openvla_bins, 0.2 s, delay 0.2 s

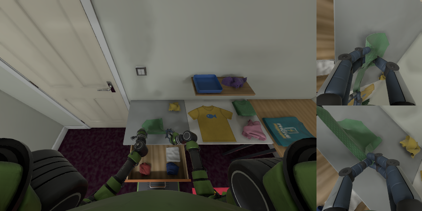R 76 225 887, -40 -18 90, 61 -79 11, 0, tips 0 -1 143, 12 3 146, -12 4 146. L -115 229 887, 3 13 99, -22 -97 13, 0, tips 0 2 145, 12 -5 147, -12 -4 147. Base. Head 0 55. Camera 1758, 0 -57 -82

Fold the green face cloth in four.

123 103 123 126 124 140 0 128 128 128 128 128 128 128 128 128 124 106 121 120 125 124 0 128 128 128 128 128 128 128 128 128 128 128 128 128 128
